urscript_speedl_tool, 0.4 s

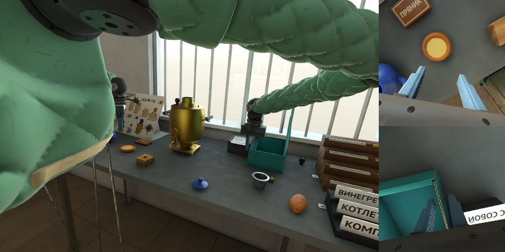R 316 366 869, 0 100 1, -89 0 45, 25. L -343 295 940, 1 100 -1, 24 -1 -97, 59. Base. Camera 437, 1 28 96, 100 -3 0

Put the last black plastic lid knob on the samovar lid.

speedl(in_tool([0.000, 0.000, -0.012, 0.00, 0.00, 0.00]), a=5) # right
rq_move(161) # right
speedl(in_tool([0.000, 0.000, 0.000, 0.00, 0.00, 0.00]), a=5) # left
rq_move(117) # left
set_base([0.000, 0.000, 0.000])
